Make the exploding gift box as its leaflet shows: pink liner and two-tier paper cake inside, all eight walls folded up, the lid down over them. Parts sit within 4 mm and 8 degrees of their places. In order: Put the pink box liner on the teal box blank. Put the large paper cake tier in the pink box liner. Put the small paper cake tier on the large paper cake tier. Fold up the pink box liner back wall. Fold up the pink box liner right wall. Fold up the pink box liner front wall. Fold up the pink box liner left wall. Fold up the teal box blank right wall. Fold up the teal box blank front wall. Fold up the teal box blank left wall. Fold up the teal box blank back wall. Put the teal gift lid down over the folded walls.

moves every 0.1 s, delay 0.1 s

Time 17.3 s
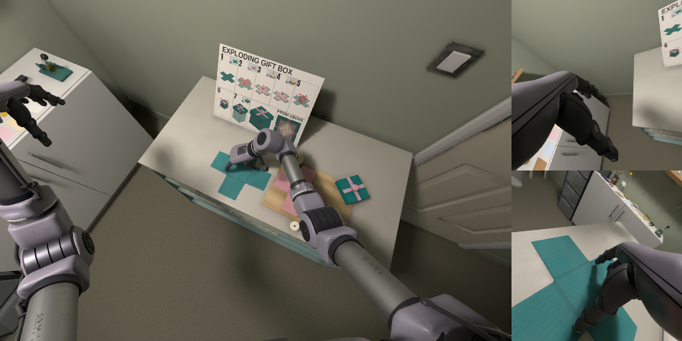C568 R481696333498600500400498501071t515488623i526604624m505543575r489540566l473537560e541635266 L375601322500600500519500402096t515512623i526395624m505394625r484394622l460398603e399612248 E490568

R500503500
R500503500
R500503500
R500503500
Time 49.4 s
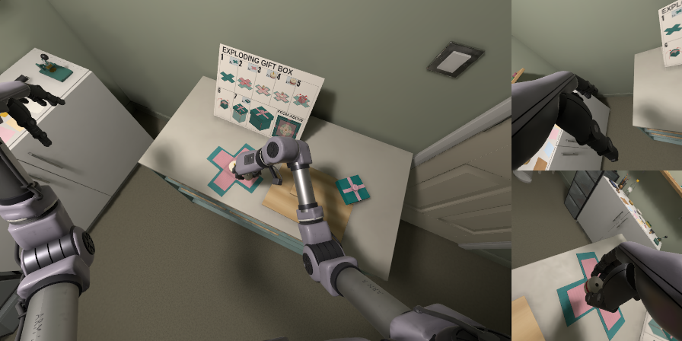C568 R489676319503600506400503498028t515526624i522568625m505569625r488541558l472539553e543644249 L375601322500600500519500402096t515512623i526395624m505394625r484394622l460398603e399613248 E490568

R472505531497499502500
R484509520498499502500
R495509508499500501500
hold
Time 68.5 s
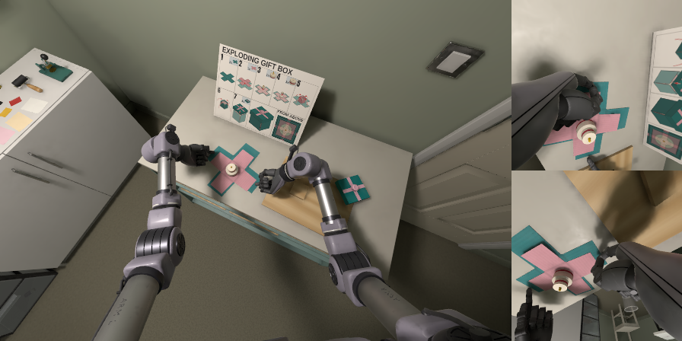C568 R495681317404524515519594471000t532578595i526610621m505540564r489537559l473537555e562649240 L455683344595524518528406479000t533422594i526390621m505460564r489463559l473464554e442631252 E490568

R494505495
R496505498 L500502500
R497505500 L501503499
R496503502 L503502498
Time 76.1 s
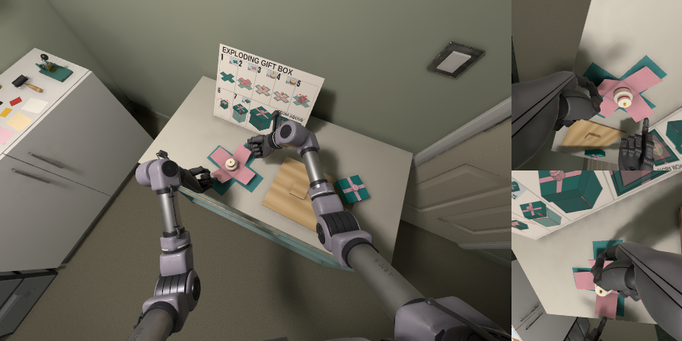C568 R485675348403524496522593528000t532578595i526608622m505540564r489537559l473537555e552638264 L461674320583525550507407535000t533422594i526392622m505460564r489463559l473464554e451647227 E490568

R506512506 L495511493
R506506507 L495506492
R506500508i500501500 L494500494501501500500i500499500
R504499506i500502500 L493494502502505500500i500497499
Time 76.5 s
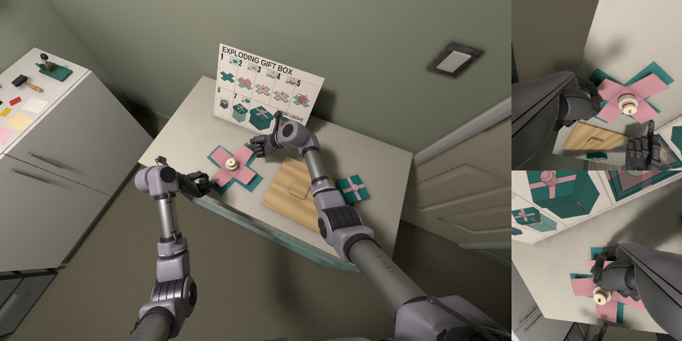C568 R487679350403524495522594527000t532578595i526608621m505540564r489537559l473537555e553636268 L458677317583524550507406534000t533422594i526394622m505460564r489463559l473464554e448648224 E490568

R502501504 L494491512504510500500i500497499
R500504502 L495488520506513500500i500497499
R500505501 L496487522507515500500
R500506500 L499488521507516500500
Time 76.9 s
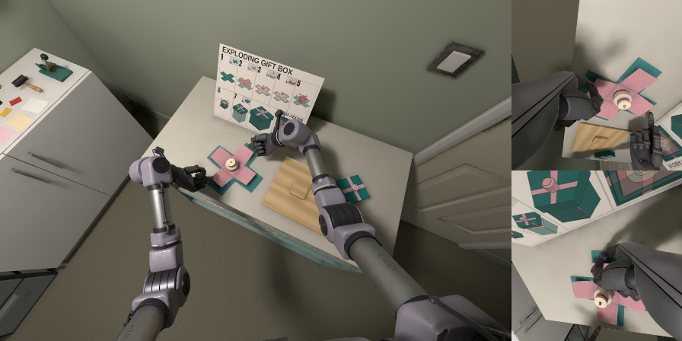C568 R488680352403524495522594527000t532578595i526610621m505540564r489537559l473537555e554635269 L456673321590521539511404527000t533422594i526390621m505460564r489463559l473464554e444646229 E490568

R500506500 L504490520507517500500
R500505501 L511494518507517500500
R500505500 L517497516507517500500
R500505499 L523500513506516500500
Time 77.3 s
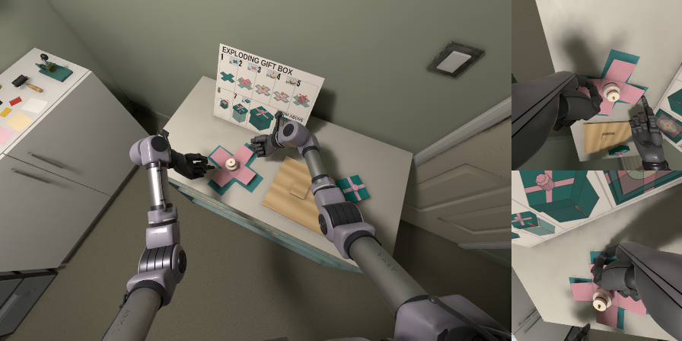C568 R488682352403524495522594527000t532578595i526610621m505540564r489537559l473537555e554634270 L459670329597518517516402513000t533422594i526390621m505460564r489463559l473464554e442639242 E490568

R499504499 L526502511506515500500
R499503499 L524502509506513500500
R499502499 L519502507505511500500
R500502499 L510501503
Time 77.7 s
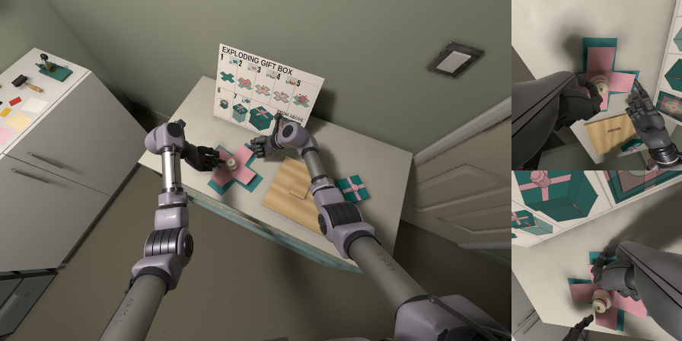C568 R488683351403524495522594527000t532578595i526610621m505540564r489537559l473537555e553634270 L469670332599517498517401501000t533422594i526390621m505460564r489463559l473464554e447632252 E490568

L504500501501502501500
hold
L500500500500500500500
hold
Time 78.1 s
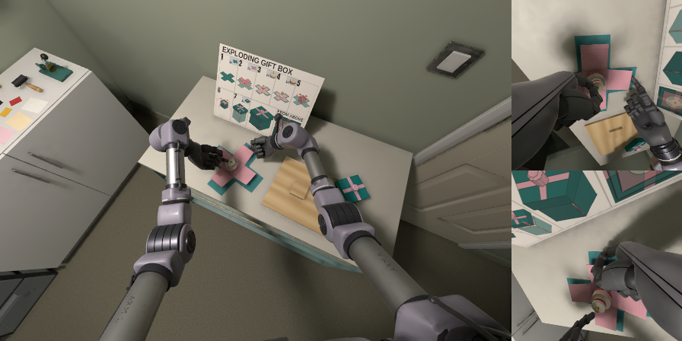C568 R488684351403524495522594527000t532578595i526610621m505540564r489537559l473537555e553634270 L471670333598518495518402499000t533422594i526390621m505460564r489463559l473464554e449630254 E490568

hold
R509498499498502500500 L495501504502498501500
R518496497495504500500 L490501509504497501500
R526497486490506501500 L486502513507495502500
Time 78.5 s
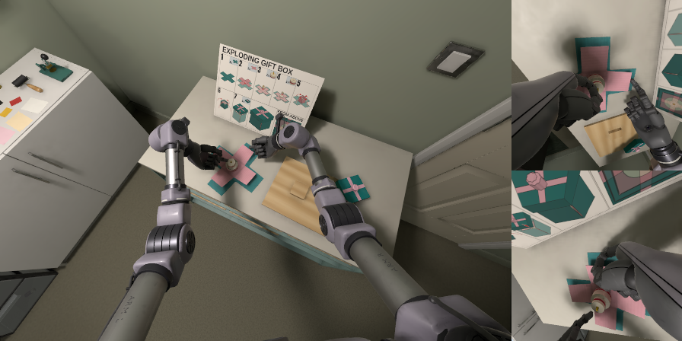C568 R490683351403524497522594525000t532578595i526610621m505540564r489537559l473537555e554635269 L469671334598518497518402498000t533422594i526390621m505460564r489463559l473464554e448630254 E490568

R527498476488507501500 L484502515508494503500
R526500469486508501500 L482503515508494503500
R522499467486508501500 L481502517509493503500
R511499469487508502500 L481502518509493503500
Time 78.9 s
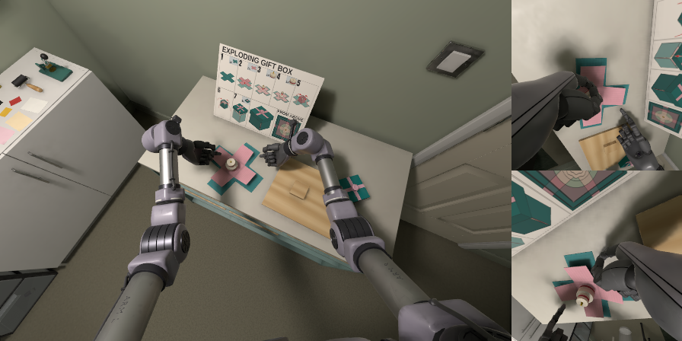C568 R501682342403523504524597505000t532578595i526610621m505540564r489537559l473537555e562640261 L463672340597522506522403489000t533422594i526390621m505460564r489463559l473464554e445630254 E490568

R501500469488507502500 L483504516508494503500
R493500471489506501500 L486507513507495502500
R489500473490506501500 L489511510505496502500
R487500475491505501500 L495515505
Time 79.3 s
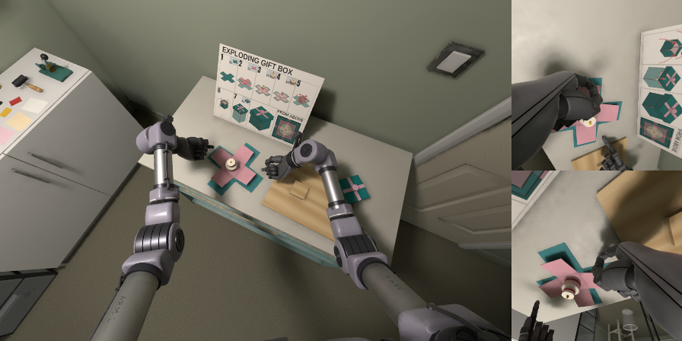C568 R501682329403523510522597487000t532578595i526610621m505540564r489537559l473537555e565646250 L456674347596524516527406480000t533422594i526390621m505460564r489463559l473464554e442629255 E490568

R487500474491505501500 L499517502
R488500477492505501500 L500515500
R490501480493504501500 L500513499
R493500488495502501500
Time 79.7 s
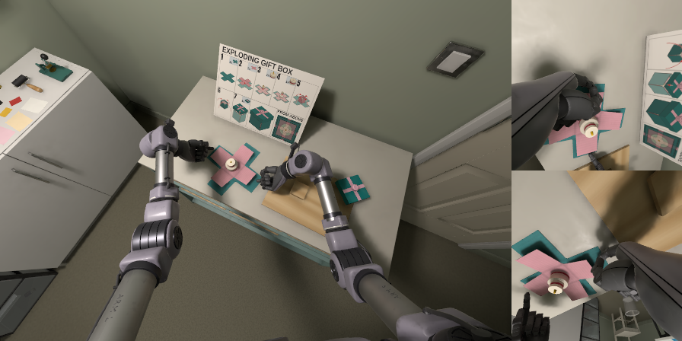C568 R496682319404524515519595474000t532578595i526610621m505540564r489537559l473537555e562649242 L455680348595524517527406479000t533422594i526390621m505460564r489463559l473464554e441627256 E490568

L500503500
hold
hold
R501503501 L502499500
